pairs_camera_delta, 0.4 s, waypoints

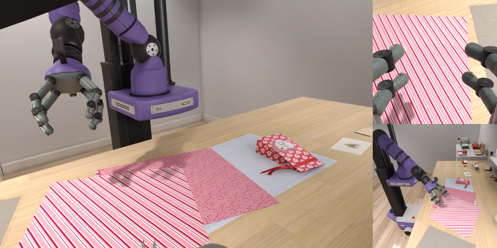R -226 -6 553, 23 83 -52, -97 12 -22, 64, tips 18 -40 147, 18 40 146, -18 40 146, -18 -40 146. Camera 1076, -5 -95 -30

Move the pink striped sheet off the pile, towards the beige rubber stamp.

position x=-9 y=+31 z=+4 rotation rx=+12.7 ry=-1.2 rz=+2.9 grip=-26 thumb thumb_x=+0 thumb_y=+13 thumb_z=+0 index index_x=+0 index_y=-14 index_z=+0 middle middle_x=+0 middle_y=-14 middle_z=+0 ring ring_x=+0 ring_y=+14 ring_z=+0
